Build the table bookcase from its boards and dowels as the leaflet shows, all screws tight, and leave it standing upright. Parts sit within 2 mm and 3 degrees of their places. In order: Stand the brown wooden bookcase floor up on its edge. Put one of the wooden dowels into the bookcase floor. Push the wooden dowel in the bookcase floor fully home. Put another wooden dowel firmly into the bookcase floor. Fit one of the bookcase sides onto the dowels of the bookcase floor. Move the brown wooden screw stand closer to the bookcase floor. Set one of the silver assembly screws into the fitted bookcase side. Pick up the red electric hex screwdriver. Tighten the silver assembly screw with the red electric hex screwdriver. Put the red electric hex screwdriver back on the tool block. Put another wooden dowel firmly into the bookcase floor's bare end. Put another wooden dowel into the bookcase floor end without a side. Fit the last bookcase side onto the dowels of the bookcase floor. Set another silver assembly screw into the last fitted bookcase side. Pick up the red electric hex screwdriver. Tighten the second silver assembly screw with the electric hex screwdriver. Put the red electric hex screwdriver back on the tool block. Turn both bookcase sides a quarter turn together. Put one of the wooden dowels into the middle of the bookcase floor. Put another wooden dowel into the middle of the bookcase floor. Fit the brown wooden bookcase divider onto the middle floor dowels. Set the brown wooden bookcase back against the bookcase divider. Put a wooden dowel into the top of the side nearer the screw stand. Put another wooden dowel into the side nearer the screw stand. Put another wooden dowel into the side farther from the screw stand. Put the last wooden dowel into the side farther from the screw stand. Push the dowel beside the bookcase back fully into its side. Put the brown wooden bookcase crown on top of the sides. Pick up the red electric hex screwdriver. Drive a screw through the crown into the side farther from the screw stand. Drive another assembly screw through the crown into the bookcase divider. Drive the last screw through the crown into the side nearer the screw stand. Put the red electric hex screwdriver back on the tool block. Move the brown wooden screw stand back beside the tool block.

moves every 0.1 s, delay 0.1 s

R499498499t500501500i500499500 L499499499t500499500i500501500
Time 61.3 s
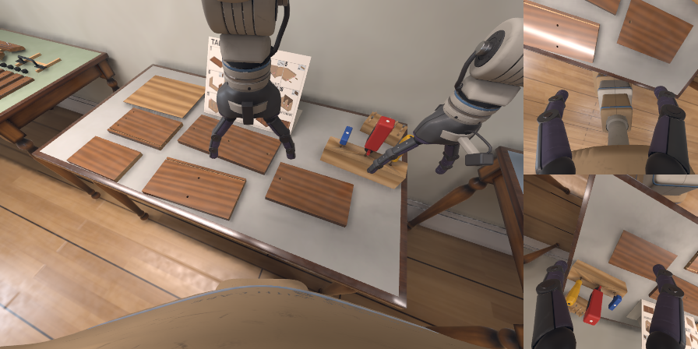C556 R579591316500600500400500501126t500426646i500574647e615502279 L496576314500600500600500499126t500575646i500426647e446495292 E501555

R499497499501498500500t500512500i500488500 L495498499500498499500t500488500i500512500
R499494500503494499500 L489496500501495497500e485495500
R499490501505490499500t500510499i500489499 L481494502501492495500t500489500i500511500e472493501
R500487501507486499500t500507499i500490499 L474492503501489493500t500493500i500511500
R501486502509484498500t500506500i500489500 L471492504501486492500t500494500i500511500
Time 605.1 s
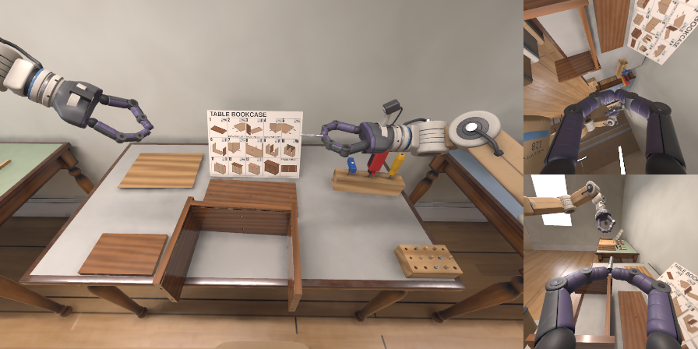C545 R533567349400500506506500600003t500489630i500509630e612565286 L436565350571567521504466594006t500517643i500494643e380530282 E500544

R500522498e496521503 L501522498t500488495i500515491e502522503
R500521498e497521503 L501521498t500471484i500538470e502522503
R500520498e497521503 L501520498t500465477i500544458e502522503
R500521498e496522503 L500521498t500472481i500535466e503523503
R500521498e496522503 L500521498t500477486i500530475e503523503
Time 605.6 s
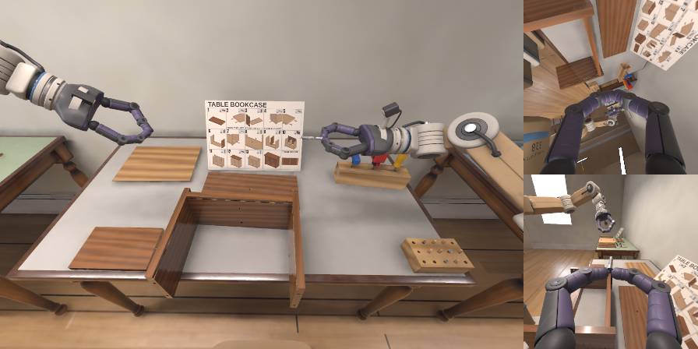C545 R533568348400500506506500600003t500489630i500509630e611566286 L436565350571567522504466594000t500510640i500500639e379531282 E500544

R500520498e497521503 L501521498t500483490i500524482e502522503
R500519498e498520503 L501519498t500489494i500517489e503521503
R500520497e497521503 L501520498t500495497i500509495e503522504
R500518498e497520503 L501519498t500501500i500501500e502521503
R500519498e498520503 L501519498t500507503i500492505e502521503
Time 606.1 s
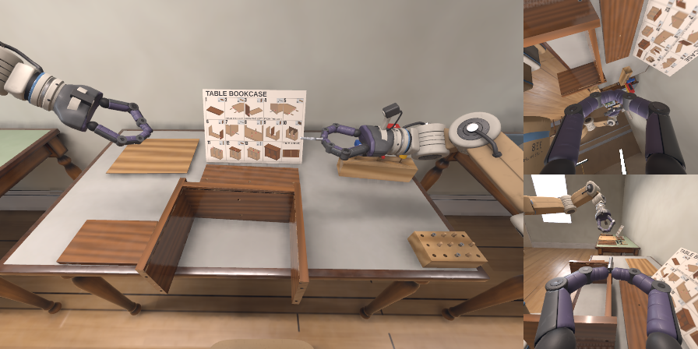C545 R533568348400500506506500600003t500489630i500509630e610567286 L436566349571567521504466594000t500512640i500500640e379532281 E500544

R500521498e498521503 L500520498t500509504i500489506e502522503
R500521498e497522503 L501521498t500507503e502522503
R500519498e497521503 L501520498t500494498i500507496e502522503
R500519498e498521503 L501520498t500475488i500532478e502522504
R500520498e498521503 L501520498t500464476i500545458e502522504
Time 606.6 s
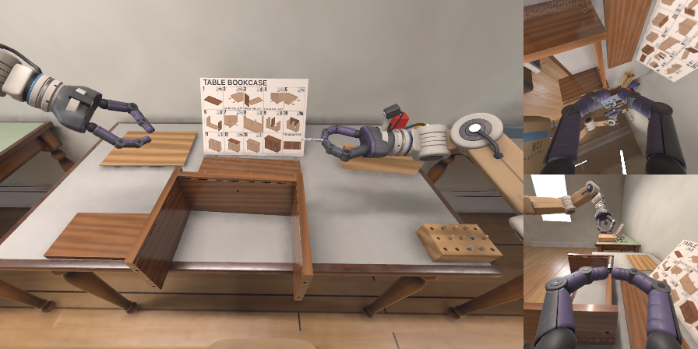C545 R533568347400500506506500600003t500489630i500509630e610568286 L436566348571567521504466594000t500511641i500500640e379532281 E500544

R500521498e497522503 L500521498t500471480i500536465e502522504
R500518498e497521503 L500519498t500475483i500532472e502520504
R500517498e498521503 L501518498t500481488i500525480e502520504
R500519498e498522503 L501519498t500487492i500519487e502522504
R500518498e498522503 L501518499t500493496i500511493e502521504
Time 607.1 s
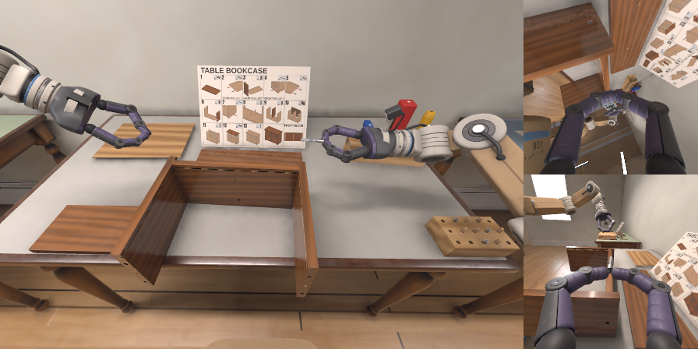C545 R534568345400501506506500600003t500489630i500509630e610569285 L436565346571567521504466594000t500511640i500501639e378533280 E500544

R500515498e498522504 L501515498t500499499i500503499e503519504
R500510498e498517504 L501510498t500505502i500494504e503515504
R500504498e497508503 L501505498t500509503i500488506
R500500498 Lt500507503
Lt500492497i500510494
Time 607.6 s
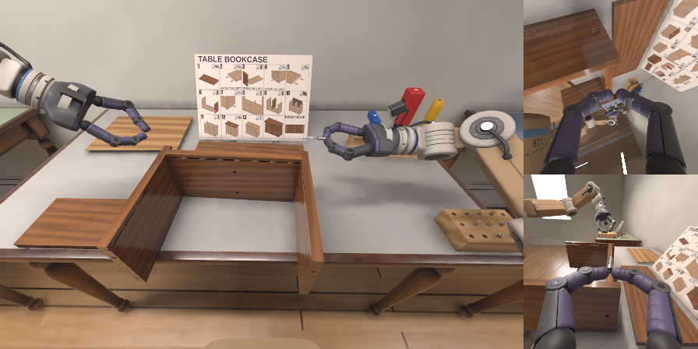C545 R534565344400500506506500600003t500489630i500509630e609570285 L436563345571567522504466594011t500519643i500491644e378532279 E500544

Lt500473486i500534475
Lt500464476i500545458
Lt500473482i500535468
Lt500479487i500528477
Lt500484491i500522485
Lt500490495i500514491
Lt500496498i500506497
Lt500503501i500498502
Lt500509503i500490506
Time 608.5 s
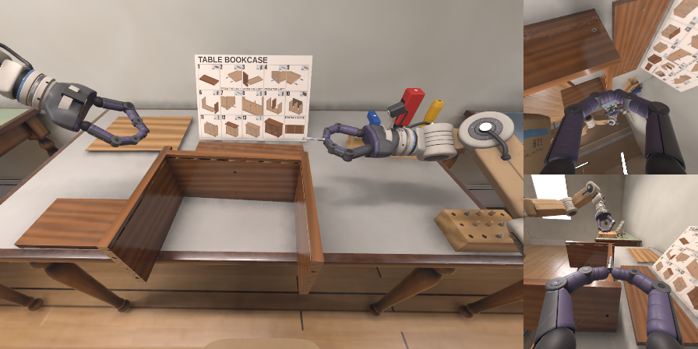C545 R533566344400500506506500600003t500489630i500509630e609570285 L436563345571567521504466594000t500512641i500499640e378532280 E500544

Li500489506
Lt500497499i500504498
Lt500477489i500529479
Lt500464477i500544458
Lt500472481i500535466
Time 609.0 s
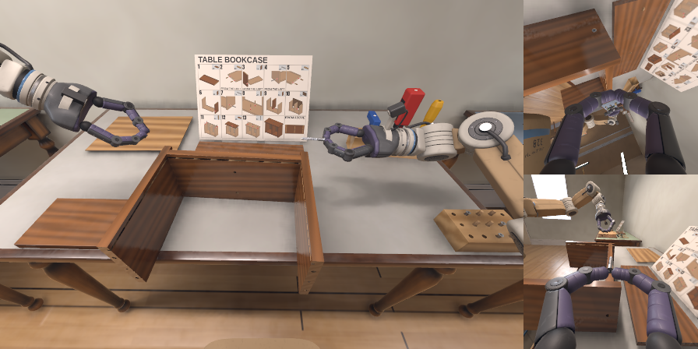C545 R533566344400500506506500600003t500489630i500509630e609570285 L436563345571567521504466594000t500510640i500500639e378532280 E500544

Lt500478486i500529476
Lt500484491i500522484
Lt500490495i500515491
R500498498 Lt500497498i500507496
Lt500503501i500498502
Lt500509503i500490505
Lt500508503i500489505
Lt500501501i500497502
